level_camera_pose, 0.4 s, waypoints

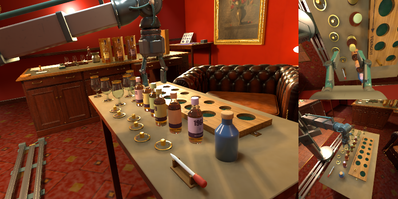R 4 144 632, -1 100 0, 94 1 34, 52. Base. Camera 309, -3 31 95, 100 9 0
R501536408499600500594501534052 B500500500

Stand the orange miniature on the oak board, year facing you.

R514537403499600500600501509052
